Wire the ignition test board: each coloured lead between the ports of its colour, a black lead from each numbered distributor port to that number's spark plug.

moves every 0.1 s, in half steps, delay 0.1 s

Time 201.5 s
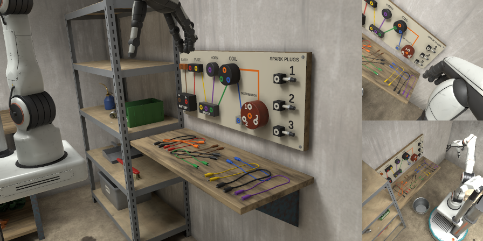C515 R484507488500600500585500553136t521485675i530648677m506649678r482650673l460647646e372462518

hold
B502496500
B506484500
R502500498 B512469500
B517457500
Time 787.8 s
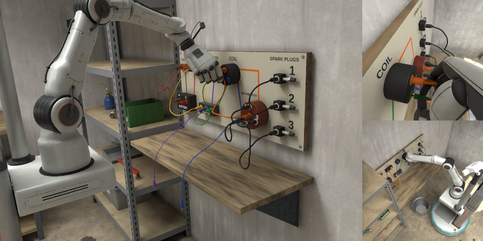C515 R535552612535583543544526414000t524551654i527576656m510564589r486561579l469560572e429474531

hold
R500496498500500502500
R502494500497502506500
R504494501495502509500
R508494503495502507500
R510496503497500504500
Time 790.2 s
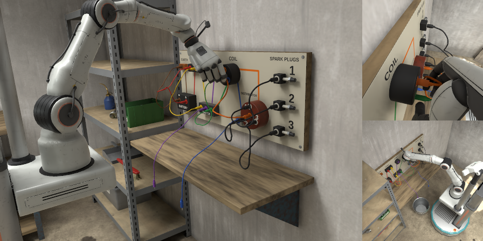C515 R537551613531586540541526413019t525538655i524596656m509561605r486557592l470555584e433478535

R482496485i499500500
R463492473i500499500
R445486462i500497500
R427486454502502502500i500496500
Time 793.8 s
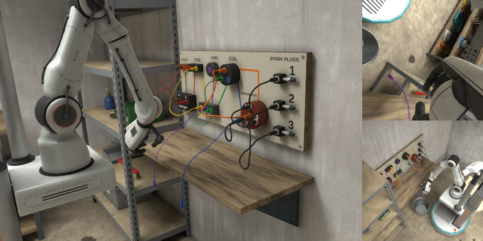C515 R456620595531558575410543505017t524540655i524594657m509562605r486557594l470556585e431471520

R484568496518524519500
R484574496519526521500
R486572496520526519500
R490574497520526519500
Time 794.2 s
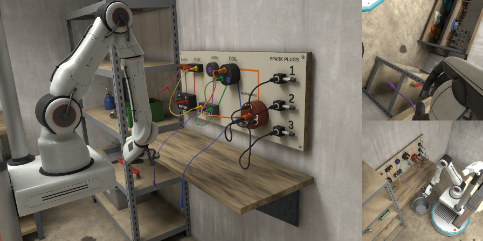C515 R453634595537554576407527526017t524540655i524594657m509562605r486557594l470556585e448484531

R492574499519526521500
R497572504519526521500
R505560511518524519500
R508552517516522516500
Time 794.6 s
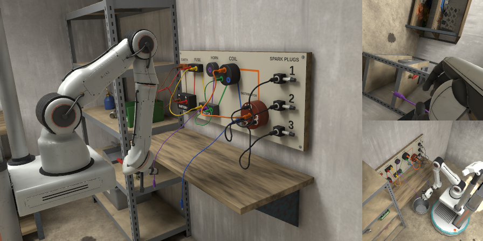C515 R452649595544550575412509546017t524540655i524594657m509562605r486557594l470556585e465507540

R515542524511514510500
R517534526505506505500
R512518518
hold
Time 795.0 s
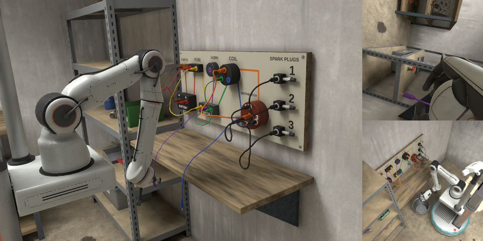C515 R455659601548548573417497556017t524540655i524594657m509562605r486557594l470556585e469523547

hold
R500510502
R499520508
R498524512500502498500
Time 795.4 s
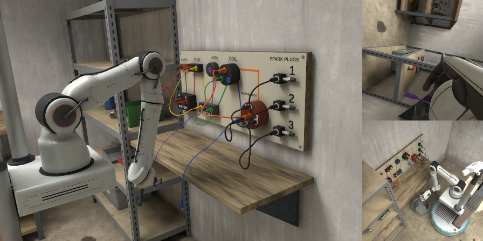C515 R456660602548548573417497556017t524540655i524594657m509562605r486557594l470556585e468524547

R500524514
R504520515
R508514515
R507508511
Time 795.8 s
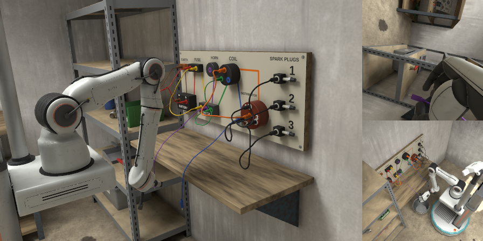C515 R456665605549548573418498557017t524540655i524594657m509562605r486557594l470556585e467529551

R505506507
hold
hold
hold
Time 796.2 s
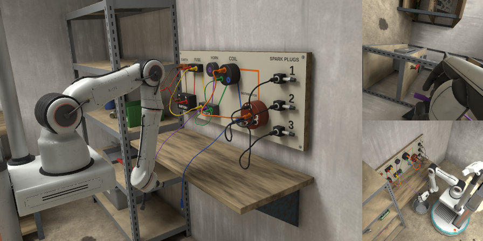C515 R457667607549548573418498557017t524540655i524594657m509562605r486557594l470556585e467530552

Rt500504500i501494500
hold
Ri501494500
Rt500503499i501494499
Ri501494500
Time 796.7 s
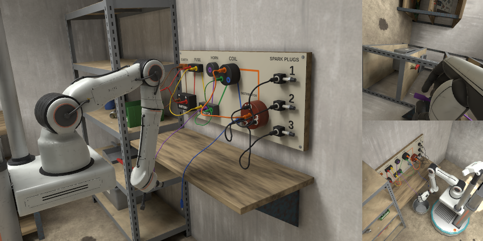C515 R457667607549548573418498557011t525543655i525589657m509562605r486557594l470556585e467530552

Rt500502500i500495500
Rt500503500i500495500
Rt500503500i500495500
Rt500504500i501495500
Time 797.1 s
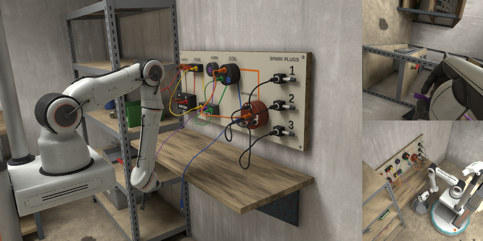C515 R457667607549548573418498557005t525546655i526583657m509562605r486557594l470556585e467530552

Rt500504500i501495500
Rt500504500i501494500
Rt500501500i500498500
Rt501507496i501492495m500500498r500501498l500500498
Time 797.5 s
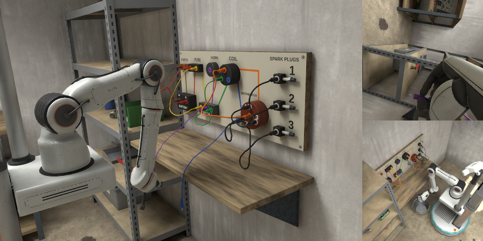C515 R457667607549548573418498557000t524550655i527577658m509562605r486557594l470556585e467530552

Rt502516491i503485489m500499495r500500496l501500496
Rt503524487i504479485r500500496
Rt503522489i505481487m500500495r500500496l501501496
Rt502519491i504483489m500500495r500500496l501501496
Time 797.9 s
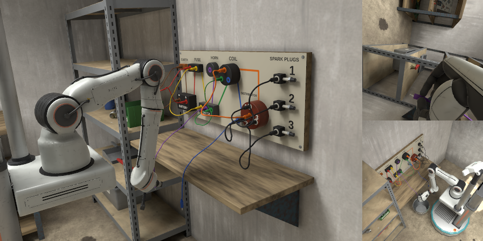C515 R457667607549548573418498557000t525550655i526577657m509561601r486557590l470556581e467530552

Rt502514493i503486492r500500496
Rt501513494i502488493m500500496r500501496l500501497
Rm500500496r500501496l500501497
hold
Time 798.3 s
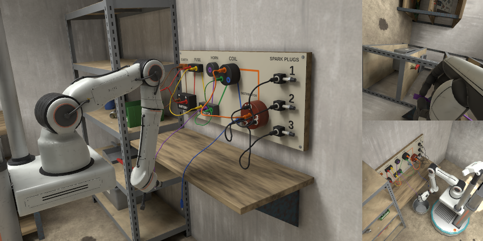C515 R457667607549548573418498557000t525550655i528576657m509562596r486557586l470557578e467530552

Rm500500496r499501496l500501497
hold
Rm500501497r499502498l500501497
hold
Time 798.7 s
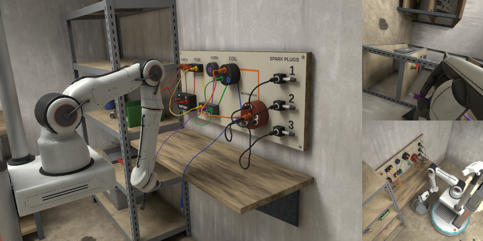C515 R457667607549548573418498557000t524550655i526576657m509562591r486558581l469559574e467530552

Rm500502498r500502499
hold
R500500498
hold
R500500498
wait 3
R491482493
R483462488498498500500
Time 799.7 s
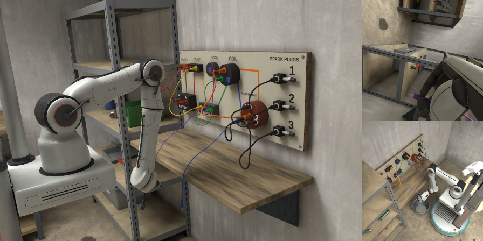C515 R457667607549548573418498557000t524550655i526576657m509564589r486560580l469559572e467530552

R478446481495492493500
R480434481494484487500t502516492i503485491r499501499
R487426480490478483500t503519491i504483490
R492424481489476480500t503521489i504481488
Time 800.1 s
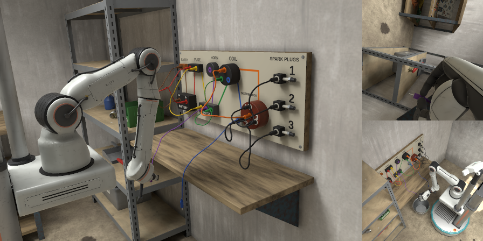C515 R453656604547548574414504551000t524550655i526576657m509564589r486560580l469559572e464517549

R498420482489474478500t503523488i503478486
R500420484487472478500t503525486i505476484
R502418486487472478500t504526485i506475483
R504418486487474478500
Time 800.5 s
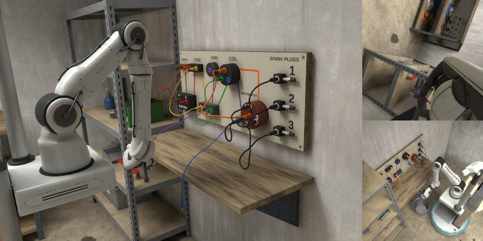C515 R452639601539548579408522533000t525551655i526576657m509564588r485561579l469559572e454494538

R506418487487474478500
R509418491487474476500
R512424498487474478500
R518424502489476478500
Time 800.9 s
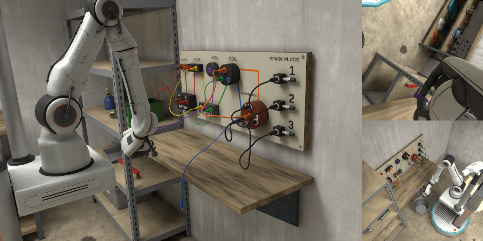C515 R452622598532549581409539512000t525551655i526576657m509564588r485561579l469559572e436475525

R521428507489478480500
R521434509488478482500
R521436511490478483500
R521436511490480483500
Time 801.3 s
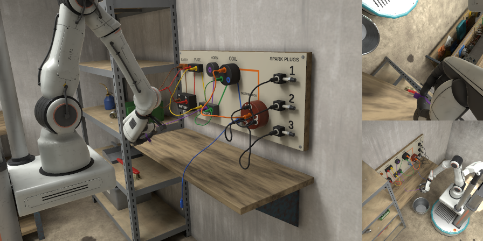C515 R455607600525552582415553492000t525551655i526576657m509564588r485561579l469559572e421466514

R521434511490480481500
R522434513490478481500
R522432513489478480500
R524428513489476480500
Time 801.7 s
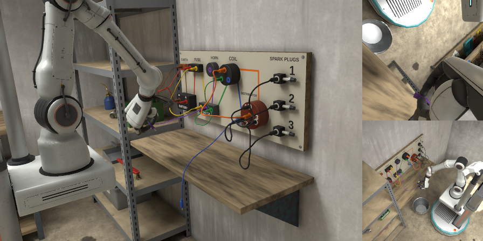C515 R459593602519555581426563475000t525551655i526576657m509564588r485561579l469559572e413464508

R526424514489476478500
R528424516487474478500
R530422516487474478500
R534424517487474478500
